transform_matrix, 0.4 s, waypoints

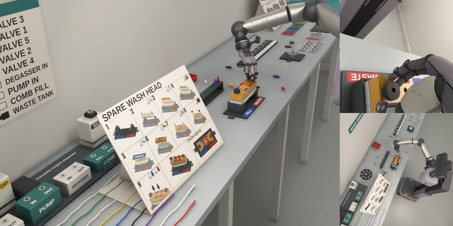R 480 -186 101, 1 -1 -100, -71 70 -1, 33, tips 12 17 104, 20 63 106, 5 63 105, -9 34 55. Base. Camera -45 1241 711, 49 -75 -45, -85 -52 -5
matrix: -0.705 -0.709 0.006 0.480 -0.709 0.705 -0.005 -0.186 0.000 -0.008 -1.000 0.101; gripper: 0.033; thumb: 0.012 0.017 0.104; index: 0.020 0.063 0.106; middle: 0.005 0.063 0.105; ring: -0.009 0.034 0.055
base: 0.000 0.000 0.000

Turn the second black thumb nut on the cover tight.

matrix: 0.226 -0.974 0.004 0.481 -0.974 -0.226 0.003 -0.184 -0.002 -0.005 -1.000 0.101; index: 0.020 0.062 0.106; ring: -0.009 0.034 0.056
